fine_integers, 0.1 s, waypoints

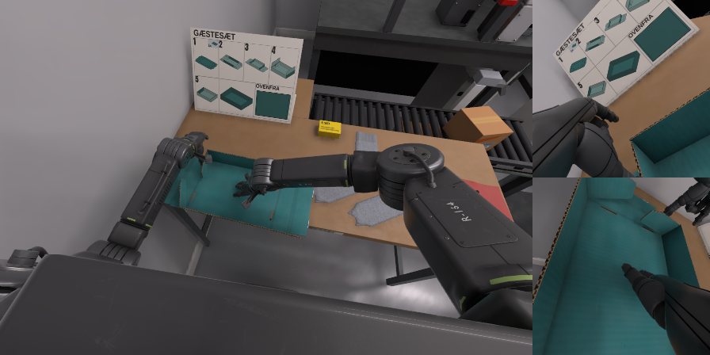R 412 89 818, -19 -25 -95, 58 75 -31, 29, tips 48 87 63, 17 125 76, 6 131 83, -25 110 74, -33 102 73. L 565 295 860, 21 1 -98, -97 -7 -21, 61, tips 12 11 103, 13 -89 104, 5 -37 62, -8 -33 55, -18 -33 50. Base. Head 8 59. Camera 118 10 1474, 51 7 -86, 14 -99 0
41229,8857,81793,-9747,-28430,4528,2874,4813,8669,6256,1745,12487,7564,644,13119,8255,-2473,11017,7431,-3296,10226,7311,56547,29472,86019,-21827,20303,-2208,6093,1195,1067,10294,1274,-8887,10387,530,-3684,6197,-845,-3334,5514,-1821,-3285,4989,0,0,0,1449,10270

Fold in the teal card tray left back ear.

41036,8617,81197,-9770,-28205,4987,2540,4781,8642,6285,1642,12458,7607,775,12463,8943,-2477,11015,7426,-3311,10327,7247,57072,27303,85540,-21962,20126,-2223,6155,1267,1191,10334,1288,-8868,10423,531,-3684,6206,-849,-3337,5538,-1763,-3288,4871,5,1,-1,1449,10270
